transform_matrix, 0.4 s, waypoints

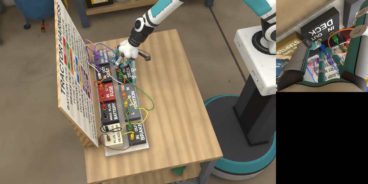R 715 -143 74, 55 10 -83, 82 14 56, 20, tips 0 -18 147, 113 -37 129, 11 14 147, -11 14 147, -113 -36 129. Base. Camera 731 747 1171, -6 -55 -84, -98 18 -5
matrix: -0.174 0.815 0.552 0.715 0.985 0.144 0.097 -0.143 -0.001 0.561 -0.828 0.074; gripper: 0.020; thumb: 0.000 -0.018 0.147; index: 0.113 -0.037 0.129; middle: 0.011 0.014 0.147; ring: -0.011 0.014 0.147; little: -0.113 -0.036 0.129
base: 0.000 0.000 0.000

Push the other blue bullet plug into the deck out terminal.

matrix: -0.174 0.816 0.552 0.717 0.985 0.144 0.097 -0.141 0.000 0.560 -0.828 0.064; gripper: 0.005; middle: -0.008 0.013 0.139; ring: 0.009 0.012 0.139
